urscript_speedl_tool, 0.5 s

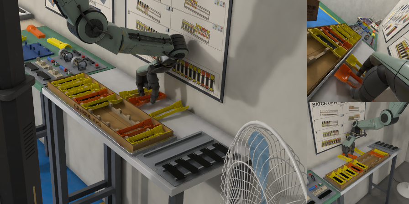R -1 849 1682, 0 100 0, -63 0 78, 23, tips 19 27 148, 19 85 150, 8 52 90, -13 48 80. Base. Camera 870, 1 46 89, 100 -2 0

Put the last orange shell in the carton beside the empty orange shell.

speedl(in_tool([0.000, 0.000, 0.001, 0.00, 0.00, 0.00]), a=5)
rq_move(221)
set_thumb([0.000, 0.010, 0.000])
set_index([0.003, -0.012, 0.000])
set_middle([0.000, 0.000, 0.000])
set_ring([0.000, 0.000, 0.000])
set_base([0.000, 0.000, 0.000])
